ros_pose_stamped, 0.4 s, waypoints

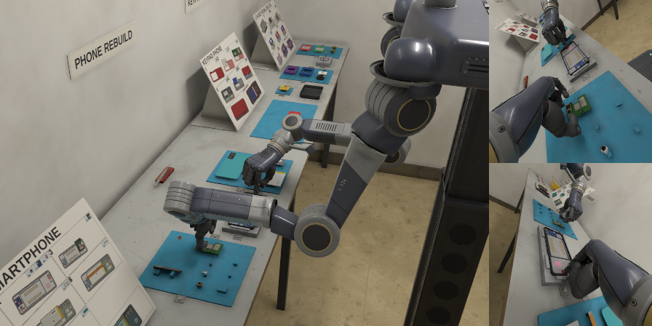R 429 -89 32, 17 33 -93, 43 82 37, 0, tips 21 44 80, 18 46 124, 6 43 74, -10 41 66, -22 39 60. L 482 175 37, 0 -4 -100, -1 100 -4, 24, tips 17 -20 106, 17 -74 108, 7 -44 74, -10 -40 66, -21 -39 60. Base. Camera 120 1131 849, 24 -84 -49, -96 -28 2
right_pose: {position: {x: 0.4292, y: -0.0886, z: 0.0322}, orientation: {x: 0.236, y: 0.953, z: 0.186, w: 0.045}}
right_gripper: {position: 0.0000}
right_thumb: {thumb_x: 0.0211, thumb_y: 0.0436, thumb_z: 0.0805}
right_index: {index_x: 0.0177, index_y: 0.0460, index_z: 0.1238}
right_middle: {middle_x: 0.0061, middle_y: 0.0434, middle_z: 0.0740}
right_ring: {ring_x: -0.0102, ring_y: 0.0405, ring_z: 0.0658}
right_little: {little_x: -0.0224, little_y: 0.0390, little_z: 0.0595}
left_pose: {position: {x: 0.4822, y: 0.1749, z: 0.0368}, orientation: {x: 0.006, y: -1.000, z: 0.018, w: 0.002}}
left_gripper: {position: 0.0240}
left_thumb: {thumb_x: 0.0167, thumb_y: -0.0200, thumb_z: 0.1065}
left_index: {index_x: 0.0167, index_y: -0.0742, index_z: 0.1076}
left_middle: {middle_x: 0.0067, middle_y: -0.0438, middle_z: 0.0736}
left_ring: {ring_x: -0.0097, ring_y: -0.0399, ring_z: 0.0660}
left_little: {little_x: -0.0214, little_y: -0.0392, little_z: 0.0597}
base: {forward: 0.0000, left: 0.0000, turn_left: 0.000}

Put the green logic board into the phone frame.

right_pose: {position: {x: 0.4285, y: -0.0895, z: 0.0577}, orientation: {x: 0.234, y: 0.953, z: 0.189, w: 0.045}}
right_thumb: {thumb_x: 0.0210, thumb_y: 0.0439, thumb_z: 0.0813}
right_index: {index_x: 0.0173, index_y: 0.0469, index_z: 0.1244}
right_ring: {ring_x: -0.0103, ring_y: 0.0398, ring_z: 0.0666}
right_little: {little_x: -0.0221, little_y: 0.0390, little_z: 0.0604}
left_pose: {position: {x: 0.4817, y: 0.1747, z: 0.0374}, orientation: {x: 0.009, y: -1.000, z: 0.019, w: 0.000}}
left_gripper: {position: 0.0244}
left_thumb: {thumb_x: 0.0163, thumb_y: -0.0200, thumb_z: 0.1063}
left_index: {index_x: 0.0167, index_y: -0.0743, index_z: 0.1075}
left_middle: {middle_x: 0.0067, middle_y: -0.0438, middle_z: 0.0737}
left_ring: {ring_x: -0.0097, ring_y: -0.0399, ring_z: 0.0659}
left_little: {little_x: -0.0212, little_y: -0.0392, little_z: 0.0598}
base: {forward: 0.0003, left: -0.0006, turn_left: 0.000}
